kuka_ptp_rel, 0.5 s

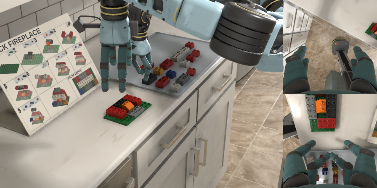R joints 91 54 -114 105 -97 67 -100, 457 -239 1013, 2 0 -100, 89 -46 2, 69, tips 19 -42 131, 19 43 131, -19 5 130, -19 -4 130. L joints 124 61 -108 103 108 -99 130, 452 291 1274, 0 0 -100, 0 -100 0, 112, tips 19 66 131, 19 -66 131, -19 -66 131, -19 66 131. Torso joints 873. Base. Camera 315 1206 1726, 8 -87 -48, -100 -8 -1

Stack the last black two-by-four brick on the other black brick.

R: PTP_REL {A1 -2.37, A2 12.22, A3 -2.15, A4 -2.22, A5 -0.94, A6 -3.44, A7 -13.92}
R: GRIP(69.7)
L: PTP_REL {A1 -0.13, A2 -0.08, A3 -0.05, A4 -0.30, A5 -0.05, A6 0.06, A7 -0.24}
